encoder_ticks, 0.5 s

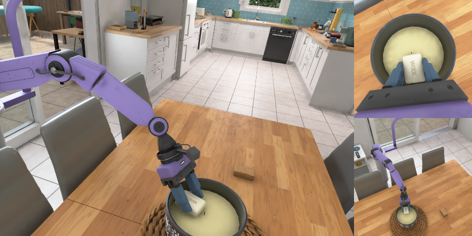R joints 19 -27 69 54 -33 27 -130, 765 -10 153, 57 -17 -81, -28 -96 0, 49. Camera 829 -464 633, -24 85 -47, 94 32 9
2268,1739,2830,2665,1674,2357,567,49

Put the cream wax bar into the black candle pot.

2266,1740,2833,2663,1674,2355,568,64
